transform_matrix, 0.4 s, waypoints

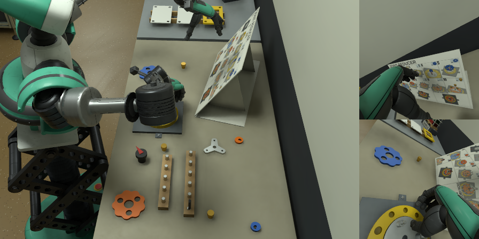R 420 3 45, -3 0 -100, 73 68 -2, 32, tips 14 23 125, 22 70 126, 4 71 125, -13 68 122, -28 70 109. L 555 8 313, 0 0 -100, -100 0 0, 96, tips 15 12 123, 21 -106 124, 4 -106 125, -13 -107 122, -28 -104 102. Base. Camera 141 -1041 1051, 21 67 -72, 95 -30 0
right matrix: -0.679 0.733 -0.028 0.420 0.734 0.679 -0.001 0.003 0.018 -0.021 -1.000 0.045; gripper: 0.032; thumb: 0.014 0.023 0.125; index: 0.022 0.070 0.126; middle: 0.004 0.071 0.125; ring: -0.013 0.068 0.122; little: -0.028 0.070 0.109
left matrix: 0.001 -1.000 -0.001 0.555 -1.000 -0.001 0.000 0.008 0.000 0.001 -1.000 0.313; gripper: 0.096; thumb: 0.015 0.012 0.123; index: 0.021 -0.106 0.124; middle: 0.004 -0.106 0.125; ring: -0.013 -0.107 0.122; little: -0.028 -0.104 0.102
base: 0.000 0.000 0.000

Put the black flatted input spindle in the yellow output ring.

right matrix: -0.679 0.733 -0.029 0.420 0.734 0.680 -0.001 0.003 0.018 -0.022 -1.000 0.048; gripper: 0.034; thumb: 0.015 0.022 0.125; index: 0.021 0.072 0.126; middle: 0.004 0.072 0.125; ring: -0.012 0.072 0.122; little: -0.028 0.074 0.109
